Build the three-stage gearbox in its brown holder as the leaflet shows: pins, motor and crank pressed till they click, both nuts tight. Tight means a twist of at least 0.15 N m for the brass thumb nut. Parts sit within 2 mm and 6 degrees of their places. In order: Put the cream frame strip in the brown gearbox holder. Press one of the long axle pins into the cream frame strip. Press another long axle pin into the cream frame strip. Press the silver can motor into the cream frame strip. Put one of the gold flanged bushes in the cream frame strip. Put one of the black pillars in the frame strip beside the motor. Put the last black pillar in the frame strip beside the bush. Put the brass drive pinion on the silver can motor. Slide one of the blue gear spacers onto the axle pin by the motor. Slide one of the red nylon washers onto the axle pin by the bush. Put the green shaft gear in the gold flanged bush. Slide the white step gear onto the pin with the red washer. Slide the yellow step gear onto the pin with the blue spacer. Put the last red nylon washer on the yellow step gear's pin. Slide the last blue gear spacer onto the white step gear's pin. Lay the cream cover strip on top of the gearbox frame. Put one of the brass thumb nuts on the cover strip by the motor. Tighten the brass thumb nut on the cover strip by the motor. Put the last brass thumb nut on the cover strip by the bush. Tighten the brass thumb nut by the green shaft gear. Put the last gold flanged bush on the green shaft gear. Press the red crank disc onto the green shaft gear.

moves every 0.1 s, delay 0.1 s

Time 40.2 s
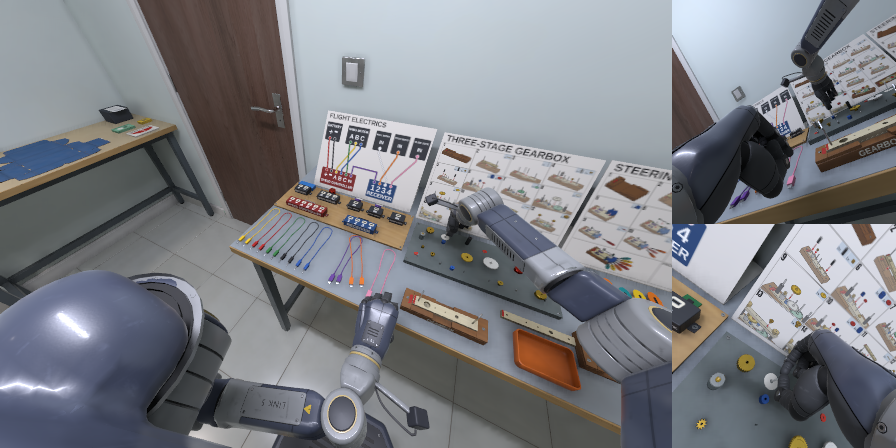C546 R592636374502600503544497590000t517539606i519551608m506543574r490540566l479539559e600582272 L533629307539565566481575437000t521456580i518452625m506457574r490460566l478462560e431634265

R500494499t501504499i501496498m500500497l501500497
R500490499m500500497r500500497
R499489499t500503499m500500497r500500497l501501498
R499486499t500503498m500500497l500500498e501491502
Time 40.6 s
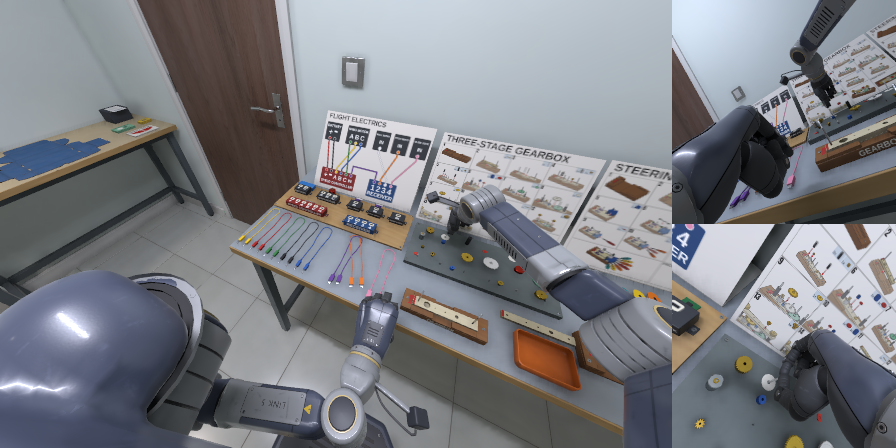C546 R592633374502600503544497590000t518540606i520550608m506543570r490540562l479539556e600581272 L533629307539565566481575437000t521456580i518452625m506457574r490460566l478462560e431634265

R500482499t500504498m500500497r500500497l500500498e502489501
R500477499m500500497l500500498e502488501
R499474498m500500497r500501498l500501498
R497476493t501502499i500498499m500501498
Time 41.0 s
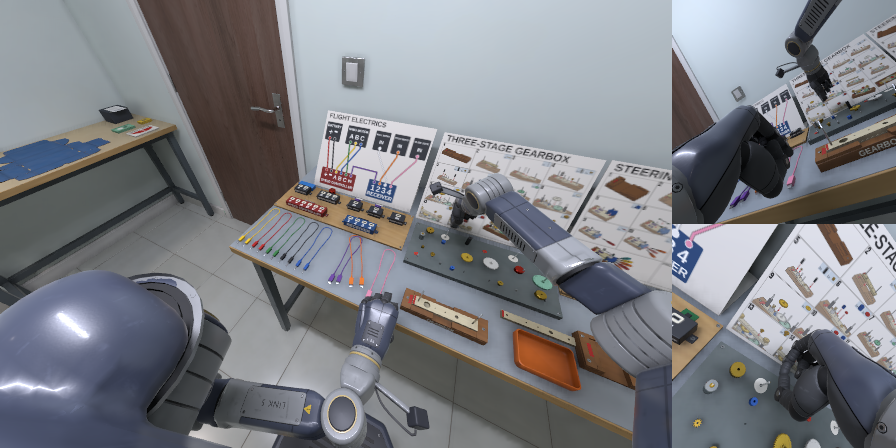C546 R592624374502600503544496590000t517540606i520550608m506543566r490540559l479540554e602576272 L533629307539565566481575437000t521456580i518452625m506457574r490460566l478462560e431634265

R493484486m500501500r500502500l500501500
R490490478m500500501
R486494470t500501499m500500502r500501501l500500501e516499484
R483496463i500499499r500500501
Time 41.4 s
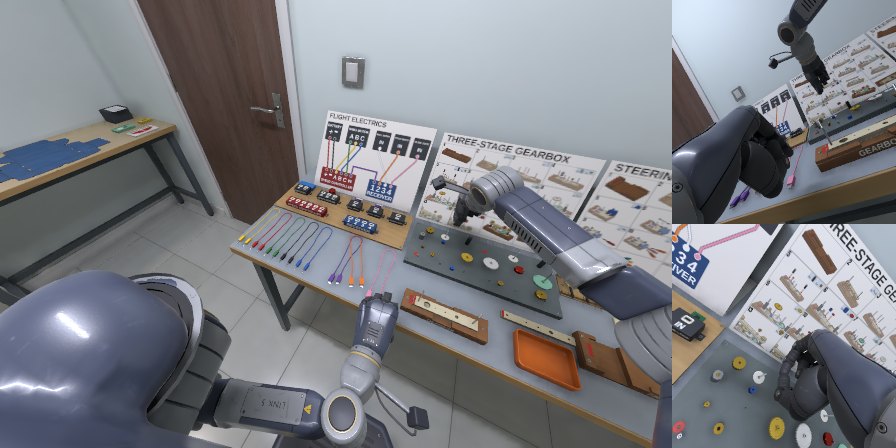C546 R587619365502600503544496590000t518539606i520550608m506544566r490542559l478541554e607575267 L533629307539565566481575437000t521456580i518452625m506457574r490460566l478462560e431634265

R481495459
R479496457m500500501l501500501e515504480
R479496456e513501482
R479496456e511500484
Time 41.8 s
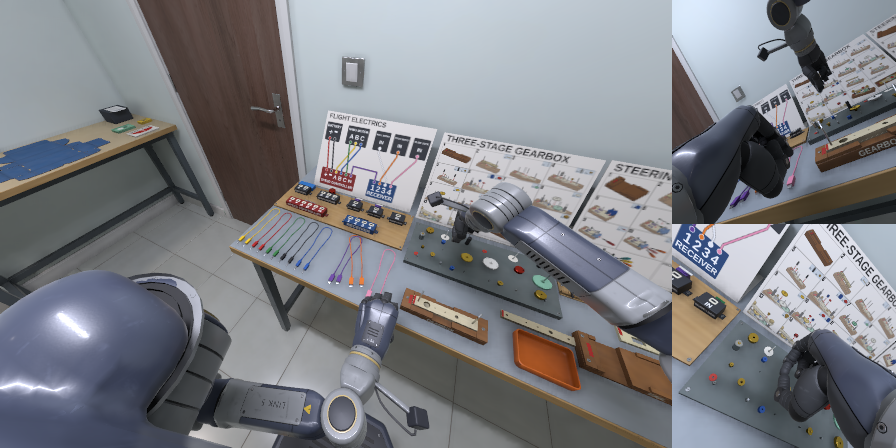C546 R579617347502600504544496590000t517539606i520551608m506544568r490542560l479540554e614576259 L533629307539565566481575437000t521456580i518452625m506457574r490460566l478462560e431634265

R479495456e509500486
R479496456e508501487
R479497457e506503489
R480498458e505501491
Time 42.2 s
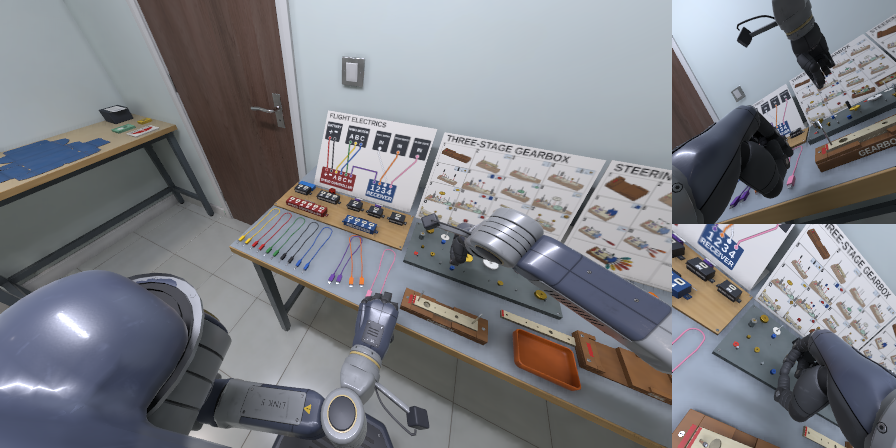C546 R570615328502600504544496590000t517539606i520551608m506544568r490542560l479541555e618577253 L533629307539565566481575437000t521456580i518452625m506457574r490460566l478462560e431634265

R481499461e503501494
R484501467i500498499e502503496
R487504475t500502499e500505498
R491511483e500506498
